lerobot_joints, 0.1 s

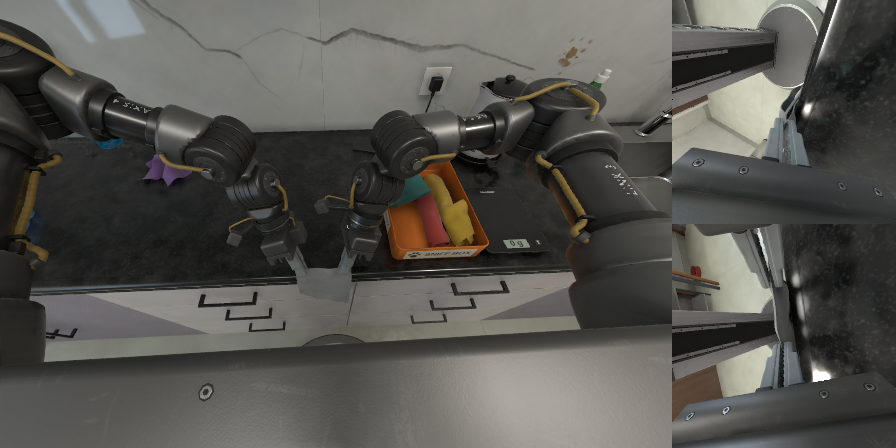R joints 89 19 -94 123 -64 15 106, 321 -33 46, -39 29 -87, 92 5 -39, 3. L joints 103 20 -115 126 -44 18 -74, 321 63 47, -39 -29 -87, 92 -6 -39, 5. Torso joints 688. Base. Head -3 56. Camera 121 -4 522, 56 -3 -83, -5 -100 0
{"right_j1.pos": 89.2, "right_j2.pos": 18.9, "right_j3.pos": -94.4, "right_j4.pos": 122.6, "right_j5.pos": -63.8, "right_j6.pos": 15.3, "right_j7.pos": 106.4, "right_grip.pos": 3, "left_j1.pos": 103.4, "left_j2.pos": 20.3, "left_j3.pos": -115.2, "left_j4.pos": 125.7, "left_j5.pos": -43.7, "left_j6.pos": 17.6, "left_j7.pos": -74.5, "left_grip.pos": 5, "t1.pos": 687.9, "forward.pos": 0.0, "left.pos": 0.0, "turn_left.pos": 0.0, "pan.pos": -3.1, "tilt.pos": 56.1}

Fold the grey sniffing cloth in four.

{"right_j1.pos": 89.8, "right_j2.pos": 18.9, "right_j3.pos": -94.9, "right_j4.pos": 119.5, "right_j5.pos": -64.6, "right_j6.pos": 15.1, "right_j7.pos": 102.9, "right_grip.pos": 1, "left_j1.pos": 103.7, "left_j2.pos": 19.7, "left_j3.pos": -115.7, "left_j4.pos": 122.8, "left_j5.pos": -44.7, "left_j6.pos": 17.8, "left_j7.pos": -77.0, "left_grip.pos": 6, "t1.pos": 688.0, "forward.pos": 0.0, "left.pos": 0.0, "turn_left.pos": 0.0, "pan.pos": -3.1, "tilt.pos": 56.1}
